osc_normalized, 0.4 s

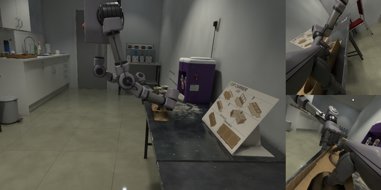R 397 -54 783, -15 41 -90, 19 91 38, 58, tips 17 2 124, 26 106 124, 5 44 74, -11 40 66, -27 38 59. L 347 22 787, 7 -22 -97, -28 93 -24, 72, tips 15 12 123, 26 -105 124, 5 -44 74, -11 -40 66, -27 -37 60. Base. Camera -81 -1243 1192, 29 93 -25, 96 -28 5

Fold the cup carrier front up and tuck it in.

[0.000, 0.000, 0.000, 0.000, 0.000, 0.000, -0.24, 0.000, 0.000, 0.000, -0.004, -0.037, 0.011, 0.000, 0.000, 0.000, 0.000, 0.000, 0.000, 0.000, 0.000, 0.000, 0.000, 0.000, 0.000, 0.000, 0.000, 0.000, -0.54, 0.000, 0.000, 0.000, 0.000, -0.007, 0.000, 0.000, 0.000, 0.000, 0.000, 0.000, 0.000, 0.000, 0.000, 0.000, 0.000, 0.000, 0.000]
